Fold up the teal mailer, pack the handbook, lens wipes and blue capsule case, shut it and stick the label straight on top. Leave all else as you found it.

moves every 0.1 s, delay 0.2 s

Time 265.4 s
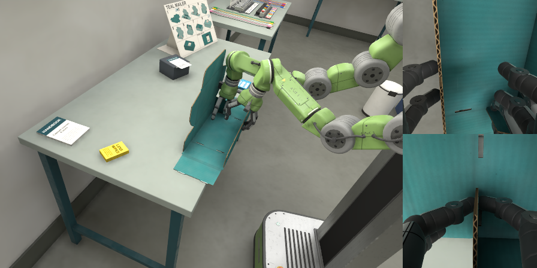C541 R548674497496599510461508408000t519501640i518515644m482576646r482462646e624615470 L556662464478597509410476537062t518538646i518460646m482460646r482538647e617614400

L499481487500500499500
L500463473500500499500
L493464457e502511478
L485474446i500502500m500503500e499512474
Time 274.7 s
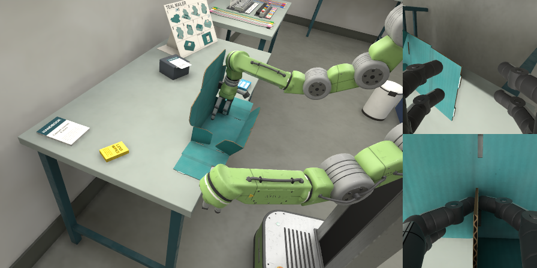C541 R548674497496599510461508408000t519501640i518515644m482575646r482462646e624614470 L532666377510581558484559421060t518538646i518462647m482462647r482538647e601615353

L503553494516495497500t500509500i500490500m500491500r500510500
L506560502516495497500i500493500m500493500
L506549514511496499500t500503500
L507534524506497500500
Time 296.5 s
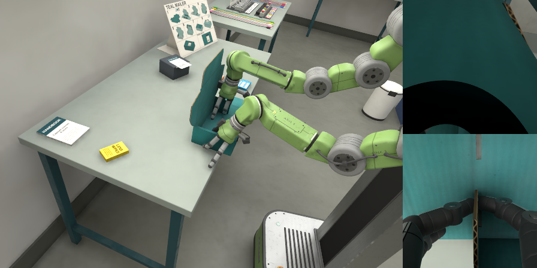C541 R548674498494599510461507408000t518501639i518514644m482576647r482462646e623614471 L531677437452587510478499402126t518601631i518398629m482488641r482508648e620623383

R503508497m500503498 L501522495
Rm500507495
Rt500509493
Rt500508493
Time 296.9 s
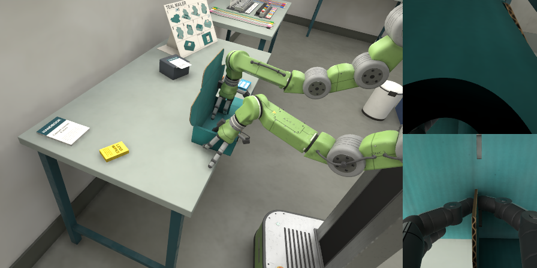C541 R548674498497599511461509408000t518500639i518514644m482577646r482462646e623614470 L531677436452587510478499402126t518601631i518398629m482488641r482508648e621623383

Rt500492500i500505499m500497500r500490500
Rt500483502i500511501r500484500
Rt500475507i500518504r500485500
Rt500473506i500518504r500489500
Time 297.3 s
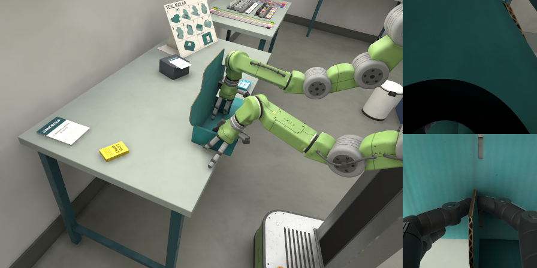C541 R549674498498599512461511409000t518498639i518514644m482580643r482460646e623614470 L531677436452587510478499403126t518601631i518398629m482488641r482508648e621623383

Rt500472503i500518503
Rt500476499r500496500
Rt500487499i500518503m500496501
Rt500496499i500518502
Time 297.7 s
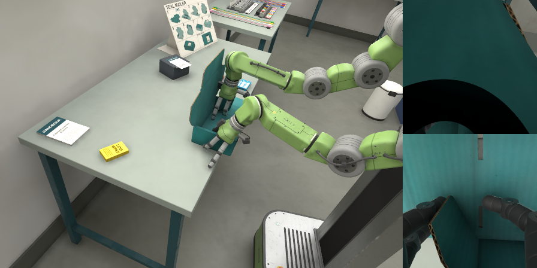C541 R549674498499599513461511409041t518465646i518522645m482580642r482444647e623614470 L531677436452587510478499403126t518601631i518398629m482488641r482508648e621623383

Rt500501500
Ri500518502m500496501
hold
hold
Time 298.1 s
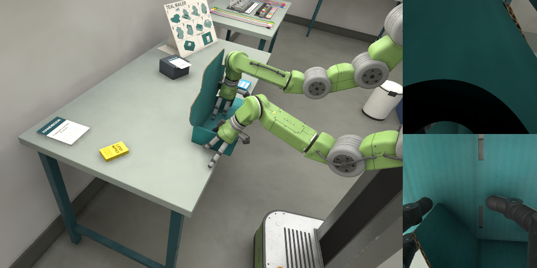C541 R549674498499599513461512409057t518452645i518526644m482580642r482443647e623614470 L531677436452587510478499403126t518601631i518398629m482488641r482508648e621623383

R502493497i500513502m500497501
R503477496i500504501m500499501
R502463496t500498500i500496499m500502500r500499500 L501522495
R504462497500497499500t500492501i500505500m500501502r500495500
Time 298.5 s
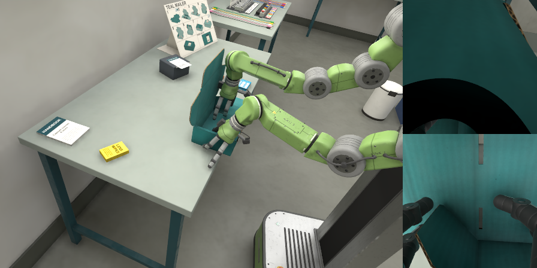C541 R550672497500599513462512408067t518453645i518536646m482578642r482443647e623614469 L531677436452587510478499403126t518601631i518398629m482488641r482508648e621623383

R512471502499486499500t500491501i500515501m500496503r500497500
R519482508497476499500i500521502m500492504r500499500 L501522495500501500500
R524491511496470499500t501497501i500517501m500491503r500502500
R525496511496468499500m500492502r500504500
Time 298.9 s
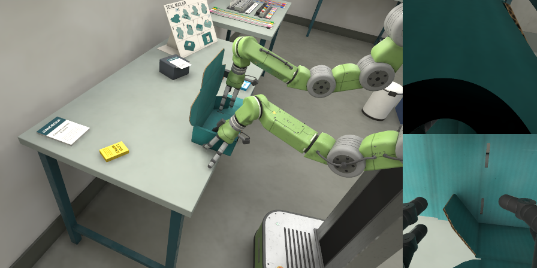C541 R554658497498599513474512404082t518445646i518543646m482578644r482439647e626611469 L531677436453587511477500403126t518601631i518398629m482488641r482508648e621623383

R525498511497467499500m500494501r500503500
R524498511497468499500i500502500m500495500
R523498511496468498500m500495500
R523498511496468498500m500495500
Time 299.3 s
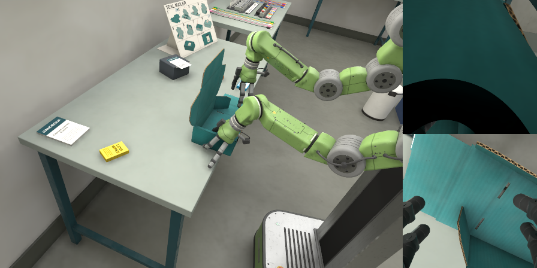C541 R565655502494600506519507402097t519443647i518556647m482568647r482443647e636614470 L531677436452587511477500403126t518601631i518398629m482488641r482508648e621623383

R523500511496468499500m500496500
R522505511497470499500m500496500
R515520508498477499500m500496500
R505534505499485499500m500495500
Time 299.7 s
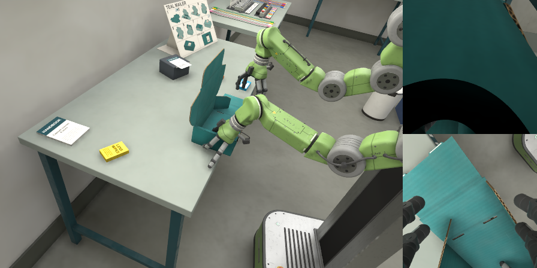C541 R576654506494600497561501421097t519443647i518557647m482562647r482443647e642616472 L531677436452587511477500403126t518601631i518398629m482488641r482508648e621623383

R492537505500492499500
R480530507500495499500m500498500
R470517506500494500500
R465507501500492500500
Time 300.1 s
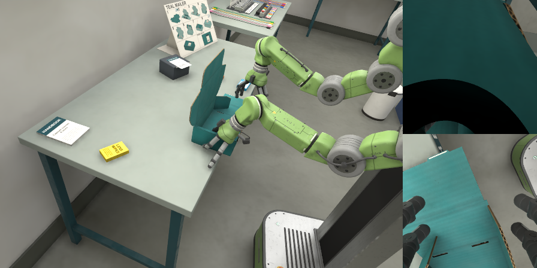C541 R577666509496600495575500434097t519443647i518557647m482557646r482443647e644621472 L531677436452587511477500403126t518601631i518398629m482488641r482508648e621623383

R467502491500487500500
R474501480500483500500
R479502470500483500500
R480502465500486500500
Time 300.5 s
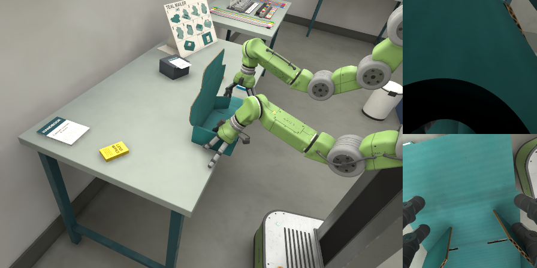C541 R565669508497600493585498447097t519443647i518557647m482558646r482443647e634619476 L531677436452587510478499403126t518601631i518398629m482488641r482508648e621623383

R481503464500492500500m500498501
R482503463
R483503461
R483502463m500502500
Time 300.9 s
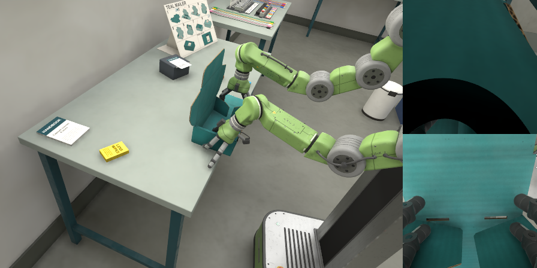C541 R558670495499600493593499462097t519443647i518557647m482556647r482443647e630618473 L531677436452587511477499403126t518601631i518398629m482488641r482508648e621623383

R489501477m500503499
R495501494
R505498516499500500500r500498500
R512493533498501500500m500502499
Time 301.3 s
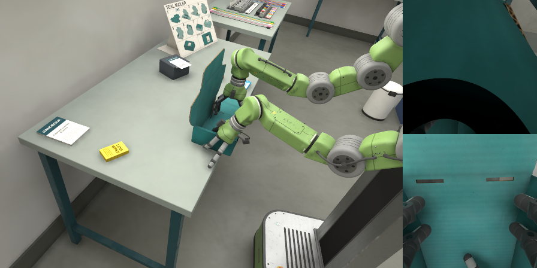C541 R554670483498600493592499462097t519443647i518557647m482556647r482444647e628618468 L531677436453587511477500403126t518601631i518398628m482488641r482507648e621623383

R517486540497505501500
R518479538498510501500m500502500r500498499
R521472534500516500500m500502500r500499499
R520469527501520500500m500501500r500501500
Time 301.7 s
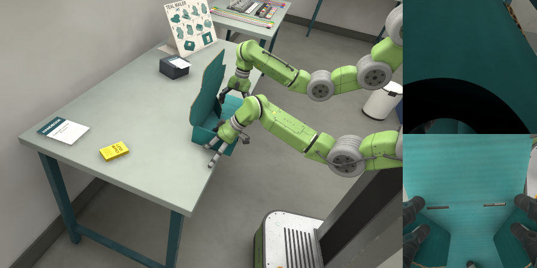C541 R559666495496599490591499458097t519443647i518557647m482557646r482443647e630617472 L531677436452587511477500403126t518601631i518398628m482488641r482507648e621623383

R512479516500514500500m500499500r500501500
R503492506500506499500
hold
hold
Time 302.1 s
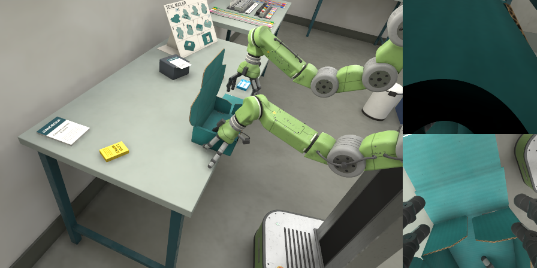C541 R567655505493599491580500439097t519443647i518557647m482558646r482443646e635614475 L531677436452587511477500403126t518601631i518398628m482488641r482507648e621623383

hold
hold
R497502499
R496502499
R496502499
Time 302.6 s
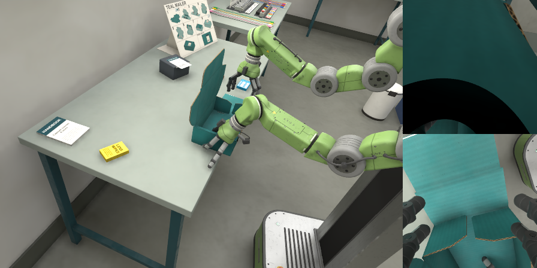C541 R567655505494599491579499439097t519443647i518557647m482557646r482443646e635614475 L531677436452587511477500403126t518601631i518398628m482488641r482507648e621623383

hold
hold
R495500495500512500500t500501500m500498500r500502500
R492498491500524500500t500506500i500494500m500493500r500507500
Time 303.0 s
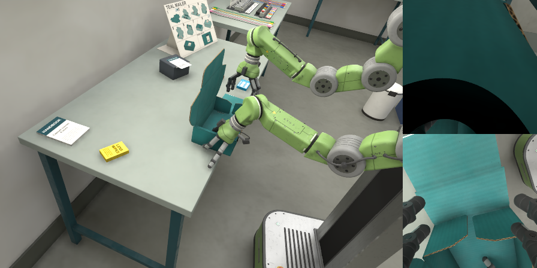C541 R566655505494599491579499439097t519443647i518557647m482557646r482443646e634614475 L531677436452587511477500403126t518601631i518398628m482488641r482507648e621623383

R491498489500529500500t500512500i500489500m500487500r500513500
R490498489500529500500i500489500m500487500r500513500
R490498489500530500500t500507500i500489500m500487500r500513500
R490497490500530500500t500504500i500488500m500488500r500512500
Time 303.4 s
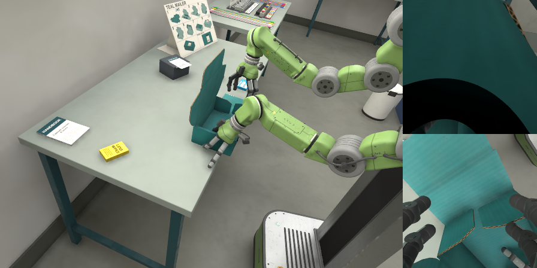C541 R564654502491599494556500417081t519452647i518549647m482548646r482452646e635613474 L531677436452587511477500403126t518601631i518398628m482488641r482507648e621623383

R491498489500530500500t500504500i500488500m500488500r500511500
R491498489500529501500t500506500i500490500m500495500r500505500
R491498489500529501500t500509500i500495500m500496500r500504500e500500494
R491499489500529500500t500503500i500495499m500495500r500505500e498500495
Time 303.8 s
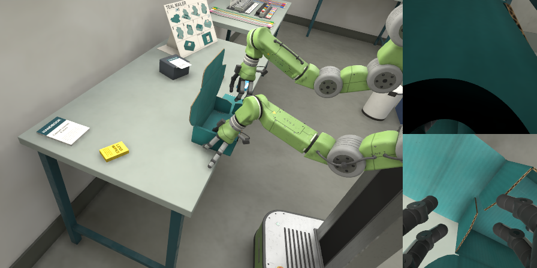C541 R561653498489599498516500401061t519458647i518536647m482534646r482466646e635612471 L531677436452587511477500403126t518601631i518398628m482488641r482507648e621623383

R490501490500528500500t500512498i500480495m500479495r500521495
R491505491500526500500t500504500i500499500m500499500r500501500
R493515493500519500500t500509499i500493499m500493499r500507499
R495522496500511500500t500499501i500509502m500510502r500490502
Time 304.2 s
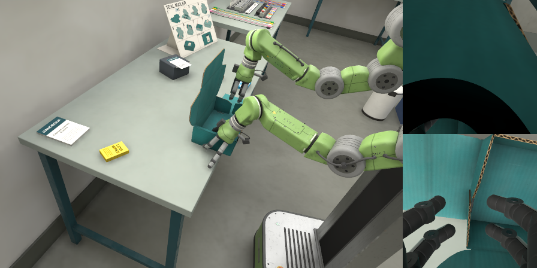C541 R558652494488599503476500403037t519469646i518522645m482522644r482478644e634612469 L531677436452587511477500403126t518601631i518398628m482488641r482507648e621623383

R497517498
R498507499500501500500
hold
hold
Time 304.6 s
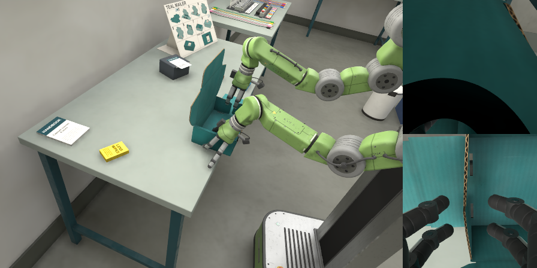C541 R557658492489599505462500408043t519470647i518529646m482529646r482471646e635613468 L531677436452587511477500403126t518601631i518398628m482488641r482507648e621623383

R498505500t500503500i500497500m500497500r500503500
R498509500t500505500i500495500m500495500r500505500
R498510500t500505500i500495500
R497509500t500505500i500495500m500496500r500504500
R497510500t500505500i500495500m500496500r500504500
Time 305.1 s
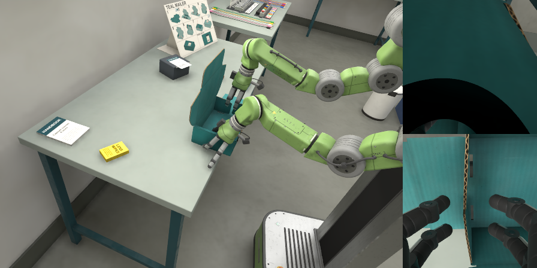C541 R557660492489599505462500408040t519472647i518528647m482528646r482472646e635614467 L531677436452587511477500403126t518601631i518398628m482488641r482507648e621623383

R498510499t500505500i500495500m500496500r500504500
R498509499t500505500i500495500m500496500r500504500
R498510500t500505500i500495500m500496500r500504500
R498510500t500505500i500495500m500496500r500504500
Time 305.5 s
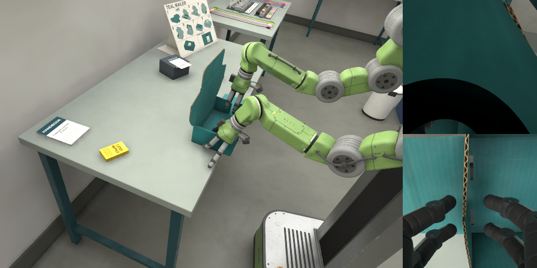C541 R557664492489599505462500408027t519479647i518522647m482523646r482477646e635615467 L531677436452587511477500403126t518601631i518398628m482488641r482507648e621623383

R498510500t500505500i500495500m500496500r500504500
R498509499t500505500i500495500m500496500r500504500
R498509500t500505500i500495500m500496500r500504500
R498506500t500505500i500495500m500496500r500504500
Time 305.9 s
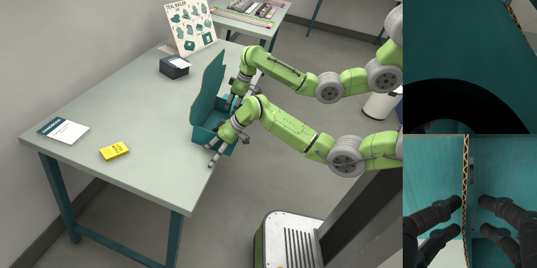C541 R557667492489599505462500407015t519485647i518516647m482519646r482481646e636616467 L531677436452587511477500403126t518601631i518398628m482488641r482507648e621623383

R498503500t500505500i500495500m500496500r500504500
Rt500505500i500495500m500496500r500504500
Rt500505500i500495500m500496500r500504500
Rt500500499i500499500m500496500r500505500
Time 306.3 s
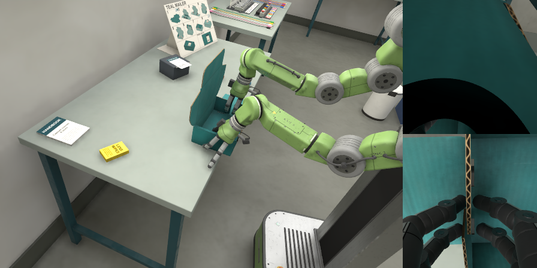C541 R557669492489599505462500407003t519491647i518511647m482514646r482486646e636617467 L531677436452587511477499403126t518601631i518398628m482488641r482507648e621623383

Rt500500499m500496500r500505500
Rm500495500r500505500
Rm500495500r500505500
Ri500497498m500499499r500502499 L501521495
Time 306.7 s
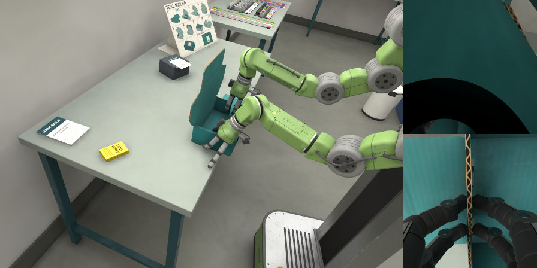C541 R557669492489599505462500407001t519492647i518509647m482510646r482491647e636617467 L531677436452587511477499403126t518601631i518398628m482488641r482507648e621623383

R498503499t500512494i500481491m500484491r500517491 L502517495
R497506499t500523486i500467479m500469479r500532479 L502512495
R498507499t500529481i500460471m500461471r500539470 Li500499500
R499509499r500538471 L502512496
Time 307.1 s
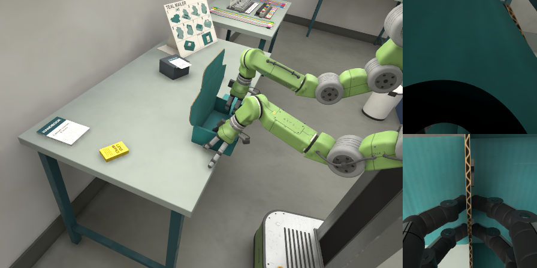C541 R557670492489599505462500407000t519493646i518507646m482507646r482493646e636617467 L531677436453587510478499403126t518601631i518398629m482487641r482507648e621623383

R500510499m500463473r500538472 Li500501501
R500511499r500537473 L502512496r500486495
R500511500 Lr500487495
Li500503502
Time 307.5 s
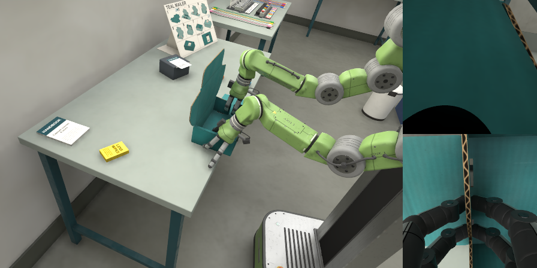C541 R556670492488599505462500407000t519494645i518506645m482506644r482494645e636617467 L531676436452587510478499402126t518601631i518396628m482487641r482507648e622623383

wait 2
L502514496
L502517496
L502519496
L502522496i500500501
L502524496i500501501
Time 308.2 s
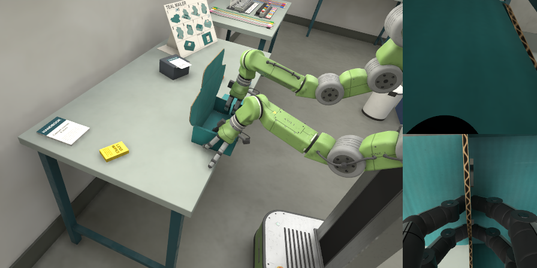C541 R556670492488599505462500407000t519494645i518506645m482506644r482494645e636617467 L531677436452587510478499402126t518601631i518397628m482487641r482507649e622623383

L502526495
Li500501500
L502527495i500503502r500489496
Li500505503
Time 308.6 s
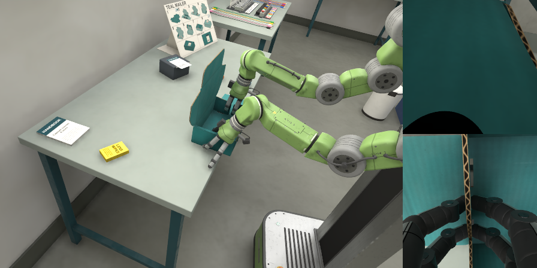C541 R556670492487599505462500407000t519494645i518506645m482506644r482494645e636617467 L531677436452587510478499402126t518601631i518396627m482487641r482507648e621623383

hold
hold
hold
hold
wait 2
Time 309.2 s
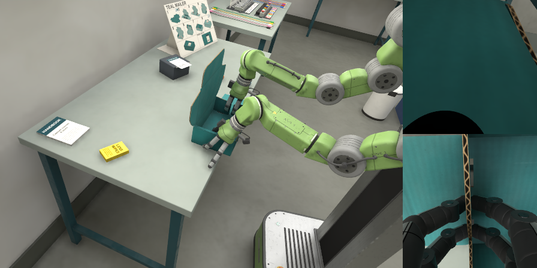C541 R556670492487599505462500407000t519494645i518506645m482506644r482494645e636617467 L531677437452587511478500402126t518601631i518399629m482488641r482508648e621623383

L502528495
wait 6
L503520494499503499500
L503513493500505499500
L503513493500506500500
L504513492500507500500i500496497
L504513492501507500500
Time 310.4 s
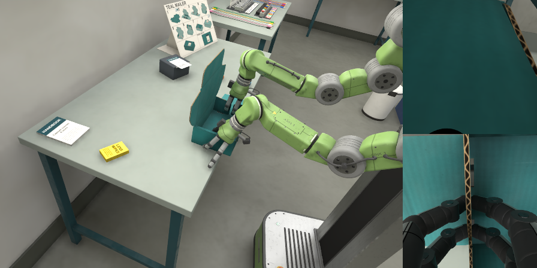C541 R556671492488599505462500407000t519494645i518506645m482506644r482494645e636617467 L532676437453587512476500403126t518601631i518401630m482488641r482509649e622623382

Li500495497r500488496
Li500496496r500489496
Li500499499r500490497
Li500499499
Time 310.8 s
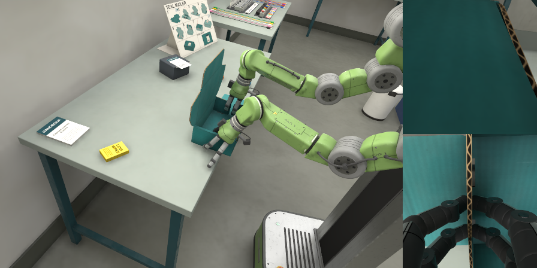C541 R556670493488599505462500407000t519494645i518506645m482506644r482494645e637617467 L532676436452587511473498404126t518601631i518395626m482489641r482510650e622624382

hold
L502514494
L502517494503504500500
L501520494504504501500
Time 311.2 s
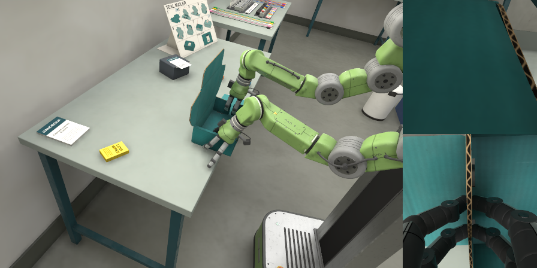C541 R556670492488599505462500407000t519494645i518506645m482506644r482494645e636617467 L532676436452587511473498404126t518601631i518394626m482489641r482510650e622624382

L501524494504504502500
L500526494504504502500r500491497
L500526494505504503500
L499527494505504504500
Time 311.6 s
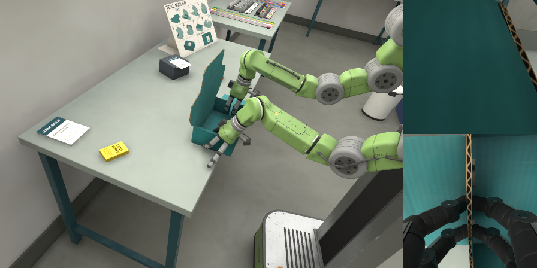C541 R556670492487599505462500407000t519494645i518506645m482506644r482494645e636617467 L532676436450586511473497404126t518601631i518393624m482490641r482510650e623624382

L499527494505504505500
L498526494505504506500
hold
hold
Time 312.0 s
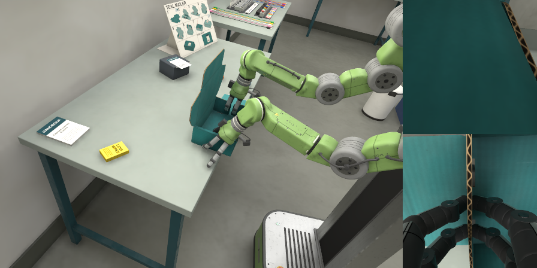C541 R556670492487599505462500407000t519494645i518506645m482506644r482494645e636617467 L531677437449585512474498404126t518601631i518393624m482490641r482512650e623624382

L499526493
L499526493505505503500
hold
L499527492m500504499
Lm500505499
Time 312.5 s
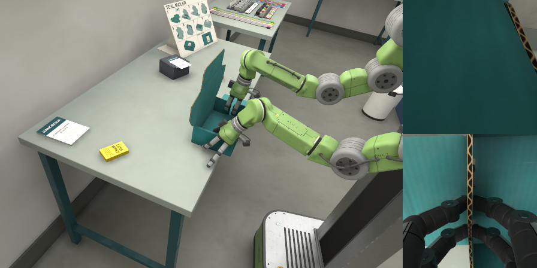C541 R556670492487599505462500407000t519494645i518506645m482506644r482494645e636617467 L531677437447584512473498404126t518601631i518392624m482491641r482512650e623624381

hold
hold
L501523492
L502519492
L503515492
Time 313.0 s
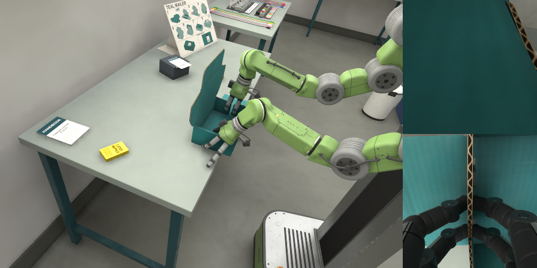C541 R556670492487599505462500407000t519494645i518506645m482506644r482494645e636617467 L531677437447584513474498404126t518601631i518392624m482492641r482512650e623625381

L504513493
hold
L503513494
hold
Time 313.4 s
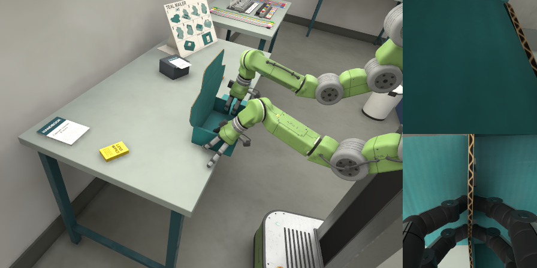C541 R556671492488599505462500407000t519494645i518506645m482506644r482494645e636617467 L531677437447584512474497404126t518601631i518392624m482492641r482512650e624625381

hold
Lr500510500
Lr500508499
Lr500508499
Lm500505498r500509500
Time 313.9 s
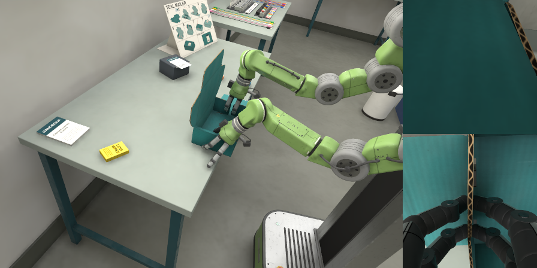C541 R556670492487599505462500407000t519494645i518506645m482506644r482494645e636617467 L532677437447584513473498404126t518601631i518392624m482492641r482516650e625625381

Lm500506499r500504501
Lm500507499
hold
hold
